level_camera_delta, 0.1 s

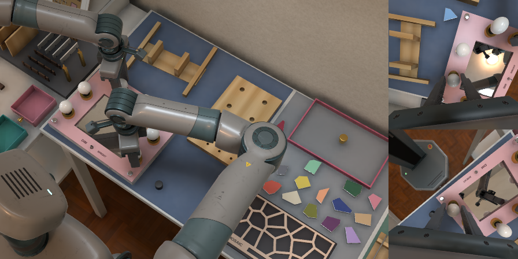R -186 1379 658, 0 100 -1, -13 1 99, 47. L -235 1379 882, 1 100 1, -20 1 -98, 47. Base. Camera 2226, -1 88 47, 100 2 0

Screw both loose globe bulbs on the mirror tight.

R501500500500432500500 L500500500499443501500 B500500500
